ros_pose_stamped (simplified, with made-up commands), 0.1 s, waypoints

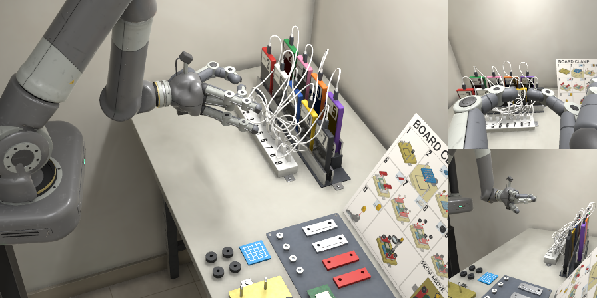R 521 275 275, 97 22 -7, 22 -98 -4, 15, tips 0 -20 158, 30 125 157, 0 18 160, -30 125 157. Base. Camera 361 -1024 1251, 7 74 -67, 100 -9 1
pose: {position: {x: 0.5207, y: 0.2745, z: 0.2751}, orientation: {x: -0.729, y: -0.069, z: -0.675, w: 0.088}}
gripper: {position: 0.0148}
thumb: {thumb_x: 0.0000, thumb_y: -0.0202, thumb_z: 0.1580}
index: {index_x: 0.0303, index_y: 0.1251, index_z: 0.1567}
middle: {middle_x: 0.0000, middle_y: 0.0179, middle_z: 0.1598}
ring: {ring_x: -0.0303, ring_y: 0.1249, ring_z: 0.1569}
base: {forward: 0.0000, left: 0.0000, turn_left: 0.000}

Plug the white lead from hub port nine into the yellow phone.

finished: true
